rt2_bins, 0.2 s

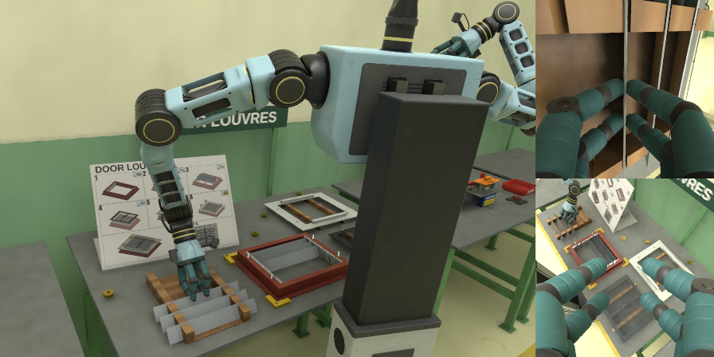R 326 -308 617, 20 73 -65, 96 -27 -1, 30, tips 19 -23 131, 19 23 131, -19 23 131, -19 -23 131. L 117 395 32, -54 -20 -81, -77 -28 58, 0, tips 18 8 131, 19 -8 132, -19 -8 132, -19 8 132. Base. Camera -759 504 685, 90 -27 -35, -26 -96 9

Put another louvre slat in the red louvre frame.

0 128 128 128 128 128 128 186 128 128 128 128 128 128 128 128 128 128 128 128 133 130 135 128 128 128 255 128 123 124 128 141 121 128 140 121 128 116 121 128 128 128
